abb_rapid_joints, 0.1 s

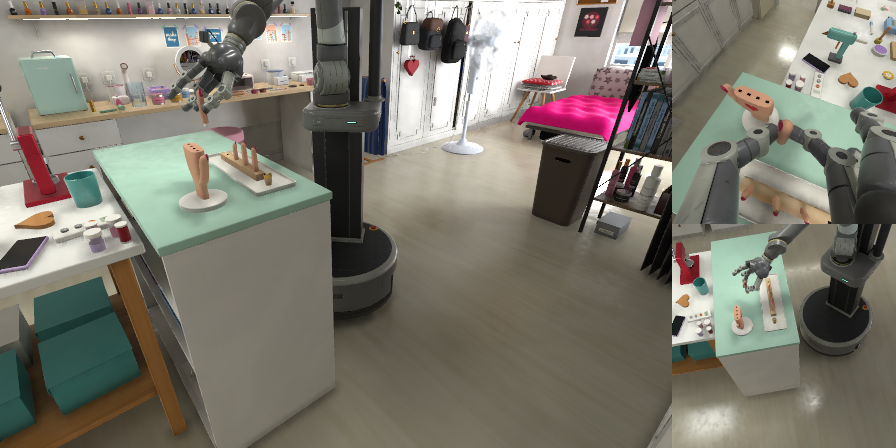R joints -29 4 -55 122 8 13 75, 599 -255 1049, 63 -31 -71, -42 -91 3, 9, tips 0 -18 175, 30 95 176, 0 15 177, -30 103 173. Torso joints 664. Camera 1549 259 1238, -87 -15 -48, -16 99 -2
MoveAbsJ [-28.9,4.0,-55.3,121.9,8.0,13.2,75.3], vmax, fine, tool0;
g_MoveTo 9.4;
Set_thumb [0.0,-18.2,174.8];
Set_index [30.3,95.0,175.9];
Set_middle [0.0,14.5,177.4];
Set_ring [-30.3,102.9,173.5];
Set_torso [664.2];

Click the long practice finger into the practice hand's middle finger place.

MoveAbsJ [-18.7,4.1,-46.4,120.6,22.6,15.3,55.9], vmax, fine, tool0;
g_MoveTo 0.0;
Set_thumb [0.0,3.6,164.6];
Set_index [30.3,94.7,176.0];
Set_middle [0.0,-19.7,158.7];
Set_ring [-30.3,108.0,170.0];
